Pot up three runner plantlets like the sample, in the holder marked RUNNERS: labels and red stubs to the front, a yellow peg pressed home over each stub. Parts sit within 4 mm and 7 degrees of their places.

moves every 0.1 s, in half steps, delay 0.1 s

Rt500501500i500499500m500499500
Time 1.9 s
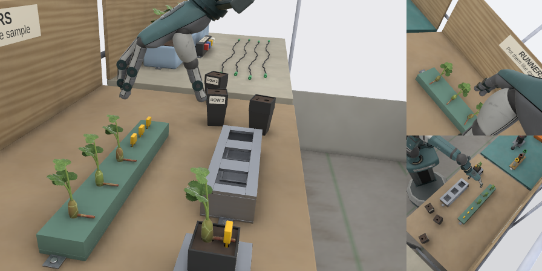C524 R485544382500600500400500503096t515488623i521606624m504606625e602480383

R508500515498506498500t500505501i500495501m500495500
R518502541495516495500i500493501
R531504570491526492500t500505501m500495500
R542506592488536488500t500504501i500498500m500499500
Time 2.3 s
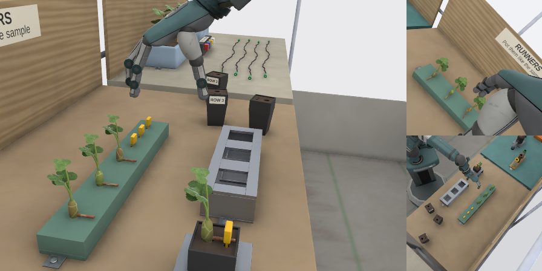C524 R488544388502600497401502511093t515493624i521599625m504602625e603480384

R548506605486542486500t500509501i500496501m500498500
R551506612484544487500t500502500i500499500m500499500
R552506616486546488500t500505501i500496501m500497500
R554506618486546488500t500496499i500502499m500498500
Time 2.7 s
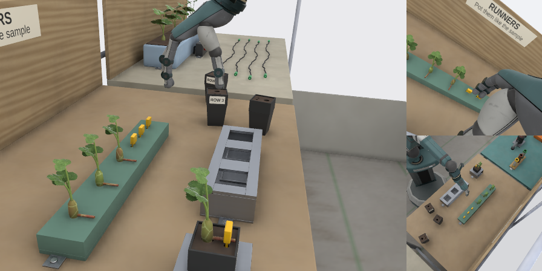C524 R498545409508598484409514540084t515499625i521596626m504600625e607478389

R554508618486548488500m500499500
R554508618485548490500t500496499
R554506618485548490500
R556506618485548490500
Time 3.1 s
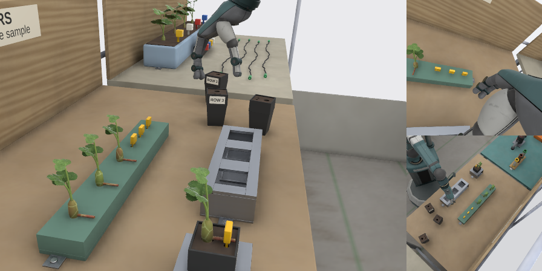C524 R510547433508595470430527567088t515496624i521598625m504598625e609478396

R556508618485550490500
R556508616485550490500
R558508617485548490500
R558508617485548492500
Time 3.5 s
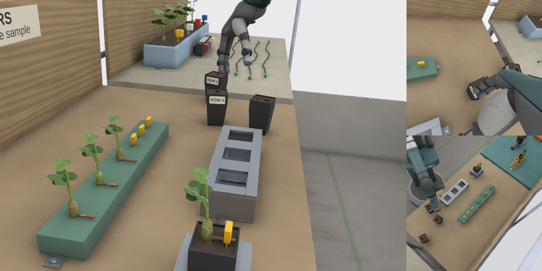C524 R521548457501590457461540583088t515495624i521598625m504598625e608481404

R556508616487550492500
R556508614487548492500
R557508613487546492500
R557508611487546492500
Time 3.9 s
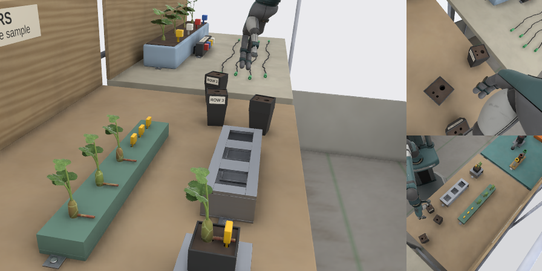C524 R531549478491586450491549587088t515495624i521598625m504598625e606487417

R557508611487546492500
R555508608487546492500
R547508595489540494500
R540508579491532494500
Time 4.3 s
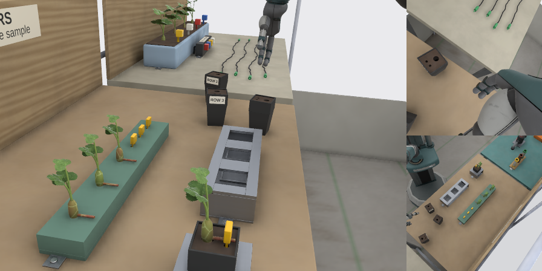C524 R544551505476581447528558577088t515495624i521598625m504598625e603500434

R526504551495520495500
R511502522498508498500
R500498502500502500500
hold
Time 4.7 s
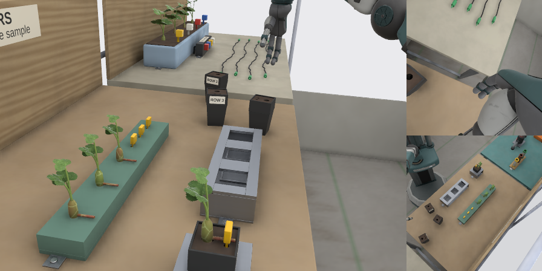C524 R548552514471580447538560570088t515495624i521598625m504598625e602516446

hold
R500500500 B503500505
B509500517
B518501533
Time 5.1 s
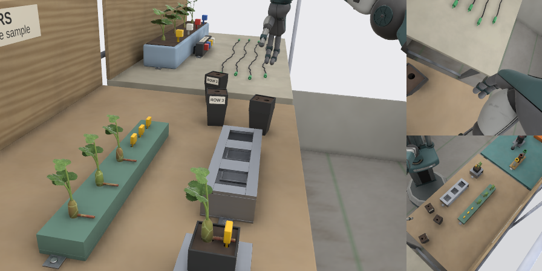C524 R547552513472580447537560571088t515495624i521598625m504598625e601517446

R494502499 B527501548
R494500497 B533502558
B537502566
R498500498 B539502569
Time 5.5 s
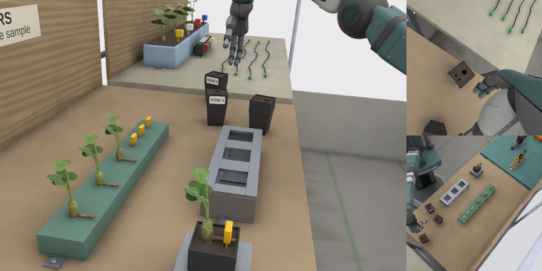C524 R516552501480580443526560575088t515495624i521598625m504598625e583516444

B538502568
B535502564
B530502554
B523501541
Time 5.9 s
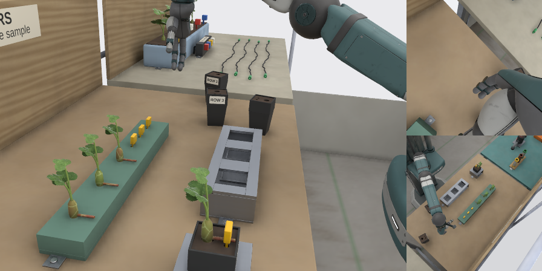C524 R479552479492580440511560579088t515495624i521598625m504598625e556516436

R502498502 B514501524
R506496503
R506498503
hold
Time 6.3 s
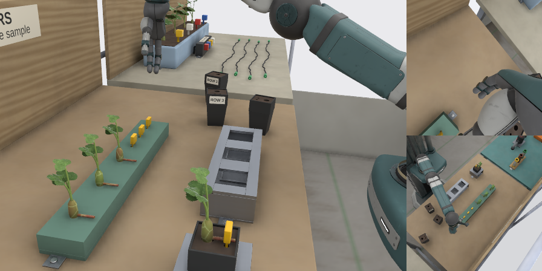C524 R469552471496580440506560580088t515495624i521598625m504598625e545517432

hold
hold
R500500500
hold
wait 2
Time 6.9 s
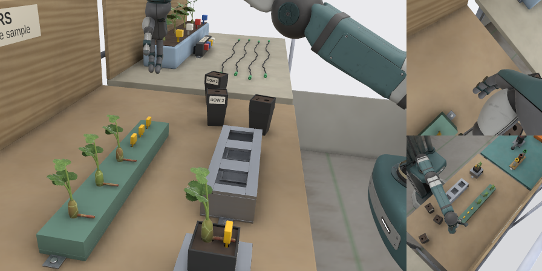C524 R469552472495580440506560580088t515495624i521598625m504598625e546516432

R521502522500506500500
R541504545500510500500
R564506569500516500500
R576508581500520500500
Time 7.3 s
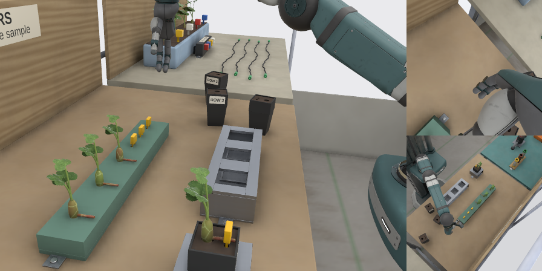C524 R475552478492580440510560579088t515495624i521598625m504598625e549512433

R583508588500522500500
R587508591500522500500
R586510593500524500500
R585510591500522500500
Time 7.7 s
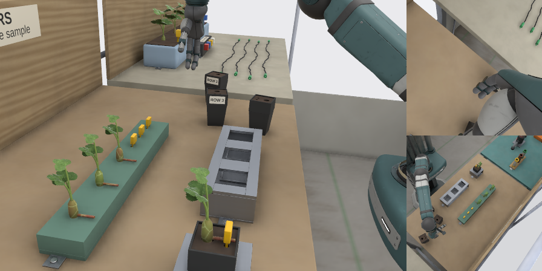C524 R493554498483580442523560576088t515495624i521598625m504598625e559507440

R581510586500520500500
R576510581500520500500
R560506566500516500500
R543504547500512500500
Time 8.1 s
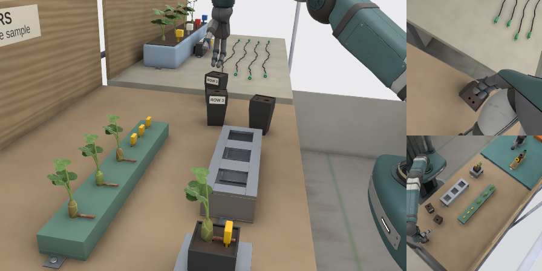C524 R510556516474580446535560572088t515495624i521598625m504598625e566510449

R522502524
hold
hold
hold
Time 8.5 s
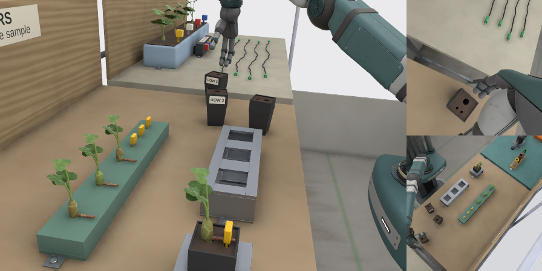C524 R514557521472580447538560570088t515495624i521598625m504598625e568514453

R500528498t500504500i500496500m500496500
R500556498t500506501i500495501m500498500
R500574498t500503500i500497500m500497500
R500580500
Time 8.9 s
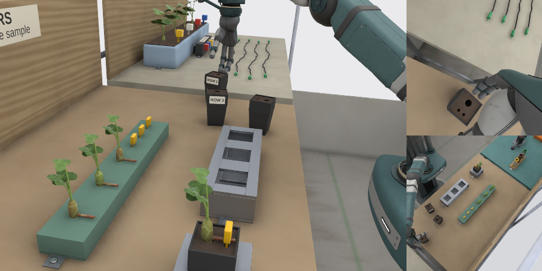C524 R514565521472580447538560570081t515499625i521594625m504596625e569512452

R500566500
R500546500
R500524500
hold
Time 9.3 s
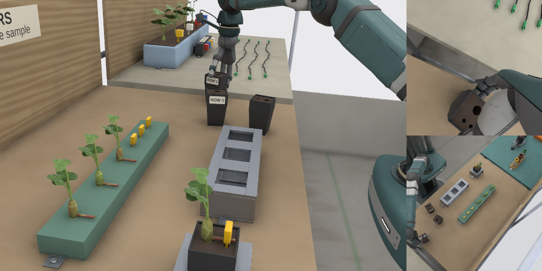C524 R514578520472580446538560570080t515499624i521594625m504595625e569512452

hold
hold
Rt500506500i500494500m500495500
hold
Rt500505500i500494500m500495500
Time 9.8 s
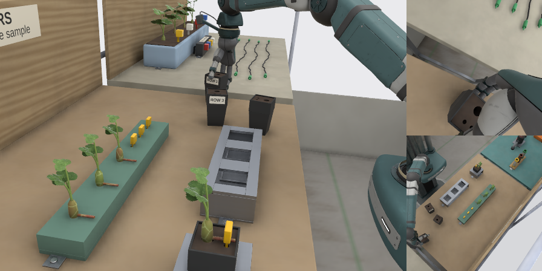C524 R514578521472580447538560570074t515502624i521590625m504592625e569512452

Rt500505500i500494500m500495500
Rt500501500i500498500m500495500
Rm500495500
Rt500505501i500496501m500499500
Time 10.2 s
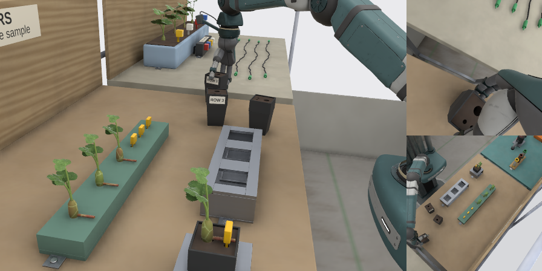C524 R514578521472580447538560570068t515504624i521587625m504587625e569512451

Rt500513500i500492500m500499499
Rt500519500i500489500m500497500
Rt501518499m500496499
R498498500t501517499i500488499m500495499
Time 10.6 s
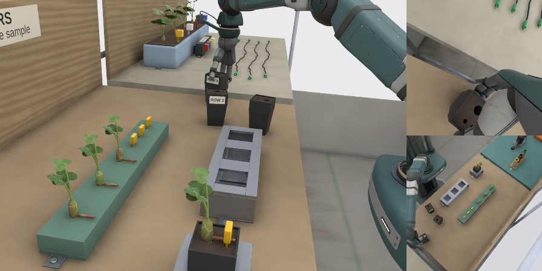C524 R514578521472580447538560570064t515507625i521586625m504587625e569512451

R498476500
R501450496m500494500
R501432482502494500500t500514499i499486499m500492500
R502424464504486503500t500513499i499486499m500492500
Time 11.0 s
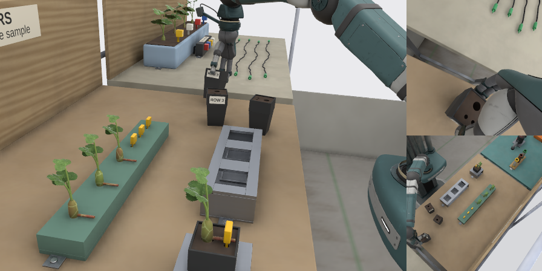C524 R514571520472580447537560571054t516514624i522582625m504584625e569511451

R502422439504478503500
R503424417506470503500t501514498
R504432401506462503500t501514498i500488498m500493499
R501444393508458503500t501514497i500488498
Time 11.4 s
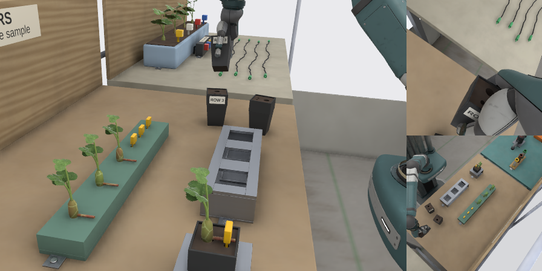C524 R515555505480582446522558579043t515519624i521576625m504578625e573496440

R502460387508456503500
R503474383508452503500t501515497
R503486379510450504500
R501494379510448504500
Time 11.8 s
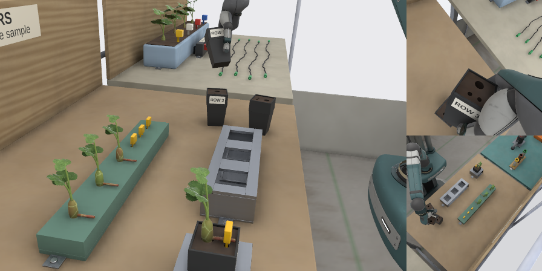C524 R516547480497585447492553585041t514519624i521575625m504574625e582481420

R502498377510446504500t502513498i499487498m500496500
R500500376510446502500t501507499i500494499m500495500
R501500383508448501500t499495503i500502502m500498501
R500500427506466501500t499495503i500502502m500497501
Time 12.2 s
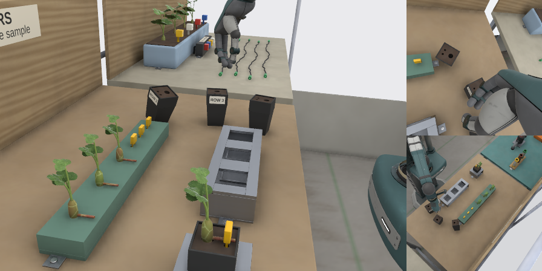C524 R517547454514589456457545578016t516534622i521562623m504569624e593473403

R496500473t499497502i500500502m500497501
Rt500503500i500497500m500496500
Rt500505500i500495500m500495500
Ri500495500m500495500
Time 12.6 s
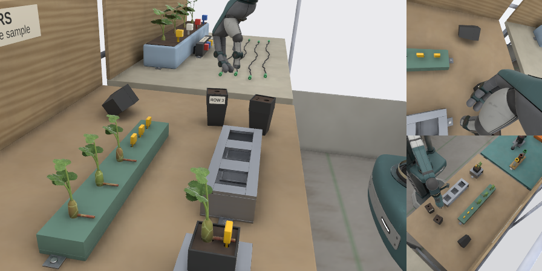C524 R517547448518590459449544574018t515531624i521562625m504565625e597472399

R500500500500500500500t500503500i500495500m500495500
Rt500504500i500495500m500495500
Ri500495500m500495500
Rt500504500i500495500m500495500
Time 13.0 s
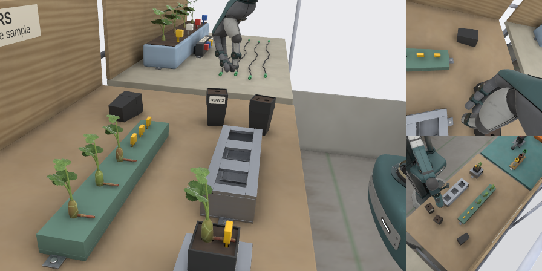C524 R517547448518590459449544574007t516536624i521556626m504559625e596472399

Rt500504500i500495500m500495500
Rt499504500m500495500
Rt499499500i500502500m500503500
R499502506500502500500t500484500i500517500m500512499
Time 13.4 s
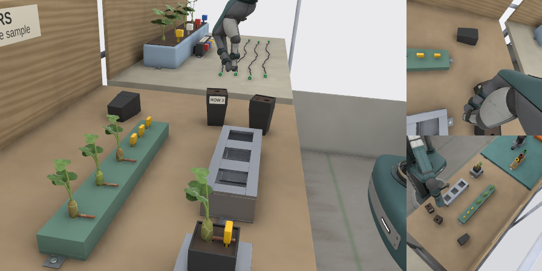C524 R517547448518590459449544574000t515540625i521552626m504553626e596472399

R498504512498506500500t500474500i501528500m500525500
R497506518496510497500t500464500i500531500m500534500
R498508522496512497500t500469499i500531499m500527501
R498508526496514497500t500481499m500520500
